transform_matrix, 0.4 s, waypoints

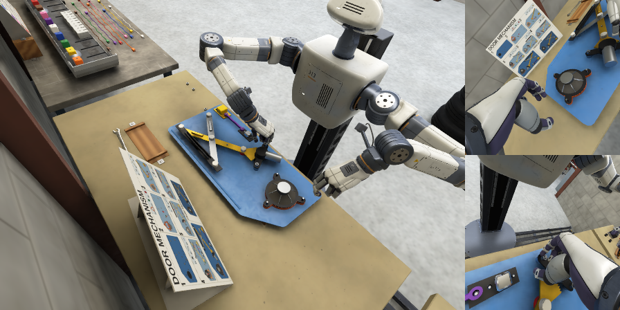R 375 -31 64, 0 0 -100, -67 75 0, 16, tips 15 26 125, 16 71 126, 7 44 75, -10 40 66, -22 39 59. L 421 299 163, 0 -1 -100, -91 42 0, 47, tips 15 -16 124, 24 -78 125, 6 -78 125, -10 -41 66, -21 -39 60. Base. Camera 946 420 826, -43 -47 -77, -78 62 6
right matrix: -0.746 -0.666 -0.002 0.375 -0.666 0.746 -0.004 -0.031 0.005 -0.002 -1.000 0.064; gripper: 0.016; thumb: 0.015 0.026 0.125; index: 0.016 0.071 0.126; middle: 0.007 0.044 0.075; ring: -0.010 0.040 0.066; little: -0.022 0.039 0.059
left matrix: -0.425 -0.905 0.000 0.421 -0.905 0.425 -0.005 0.299 0.005 -0.002 -1.000 0.163; gripper: 0.047; thumb: 0.015 -0.016 0.124; index: 0.024 -0.078 0.125; middle: 0.006 -0.078 0.125; ring: -0.010 -0.041 0.066; little: -0.021 -0.039 0.060
base: 0.000 0.000 0.000

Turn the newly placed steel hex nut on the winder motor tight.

right matrix: -0.748 -0.664 0.002 0.397 -0.664 0.748 -0.002 -0.026 0.000 -0.003 -1.000 0.065; index: 0.014 0.069 0.126; ring: -0.010 0.041 0.065
left matrix: -0.425 -0.905 0.000 0.421 -0.905 0.425 -0.006 0.299 0.006 -0.002 -1.000 0.162; gripper: 0.046
